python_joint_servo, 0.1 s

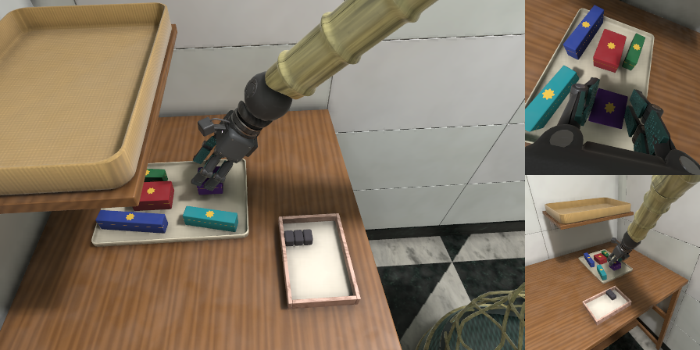R joints 132 -10 -5 91 77 -15 101, 954 -134 66, 58 15 -80, 26 -97 1, 54. Torso joints 503. Camera 728 337 615, 14 -65 -75, -98 -19 -1
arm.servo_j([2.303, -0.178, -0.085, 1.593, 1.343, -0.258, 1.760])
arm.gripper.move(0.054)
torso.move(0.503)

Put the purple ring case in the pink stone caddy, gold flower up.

arm.servo_j([2.355, -0.208, -0.099, 1.627, 1.321, -0.286, 1.807])
arm.gripper.move(0.046)
